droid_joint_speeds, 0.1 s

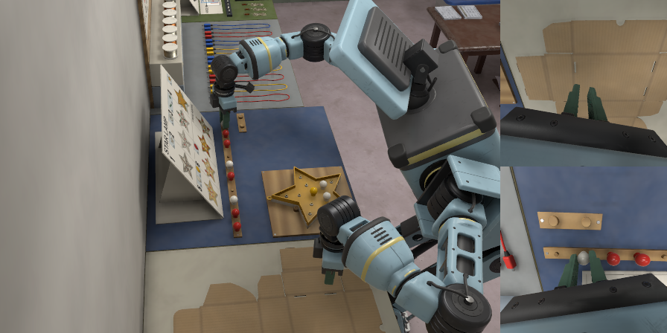R joints 125 44 -102 68 95 -81 3, 632 -365 29, 1 0 -100, -35 93 0, 21. L joints 139 80 -98 135 -82 94 -132, 361 338 112, -1 0 -100, 13 99 0, 16. Torso joints 323. Base. Camera 569 1186 1222, -1 -74 -67, -100 0 1

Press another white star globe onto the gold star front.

[0.02, 0.01, 0.01, 0.01, 0.00, -0.03, 0.00, 0.91, 0.00, 0.00, 0.00, 0.00, 0.00, 0.00, 0.00, 0.85, -0.001, 0.000, 0.000, 0.00]
